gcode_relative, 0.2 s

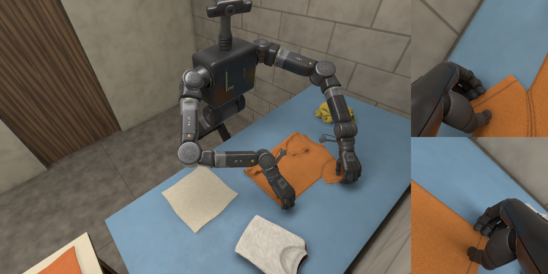R 541 -162 817, 4 0 -100, 100 3 4, 28, tips 15 25 124, 21 68 126, 4 68 125, -12 69 121, -27 71 109. L 634 122 816, 4 -2 -100, -82 57 -4, 28, tips 15 -25 124, 21 -68 125, 4 -68 125, -13 -69 121, -27 -71 109. Base. Camera 790 -679 1712, -61 39 -69, 61 79 -9

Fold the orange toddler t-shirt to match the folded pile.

T1 G91 G1 X0.0 Y0.0 Z0.0 A0.0 B0.0 C0.0 S18.8
T1 M100 (thumb) -0.3 5.5 -0.2
T1 M100 (index) 0.0 -5.4 0.5
T1 M100 (middle) 0.0 -5.2 -0.1
T1 M100 (ring) 0.0 -4.7 0.0
T1 M100 (little) -0.1 -4.9 0.0
T2 G91 G1 X-0.1 Y0.4 Z-0.2 A0.0 B0.0 C0.0 S19.7
T2 M100 (thumb) -0.6 -4.1 -0.2
T2 M100 (index) 0.0 5.5 0.0
T2 M100 (middle) 0.0 5.1 -0.1
T2 M100 (ring) 0.0 4.8 0.1
T2 M100 (little) -0.1 4.8 0.0
